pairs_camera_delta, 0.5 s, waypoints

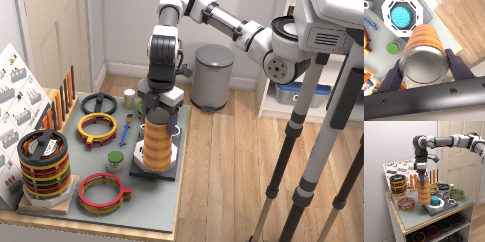R -61 5 1161, -8 77 64, 81 42 -40, 72. Base. Camera 1005, 8 -76 -64

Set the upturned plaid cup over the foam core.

position x=-2 y=-61 z=+58 rotation rx=+0.1 ry=+0.0 rz=+0.0 grip=-10 | base forward=+0 left=+0 turn_left=+0.0
